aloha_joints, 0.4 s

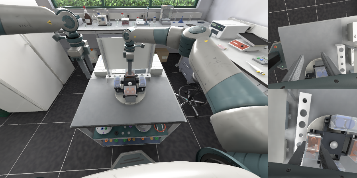R joints 99 14 -103 68 -74 84 -33, 714 -58 159, -5 4 -100, -99 9 6, 45. L joints 117 36 -110 100 -70 83 -35, 604 193 258, 0 0 -100, 100 -9 0, 60. Torso joints 727. Base. Camera 135 -10 600, 66 -9 -75, -14 -99 0
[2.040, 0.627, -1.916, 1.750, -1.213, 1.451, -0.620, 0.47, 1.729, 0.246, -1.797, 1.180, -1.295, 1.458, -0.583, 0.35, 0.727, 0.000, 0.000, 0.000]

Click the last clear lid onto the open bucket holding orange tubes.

[2.040, 0.627, -1.916, 1.749, -1.213, 1.451, -0.620, 0.47, 1.726, 0.247, -1.798, 1.188, -1.298, 1.453, -0.575, 0.27, 0.727, 0.000, 0.000, 0.000]
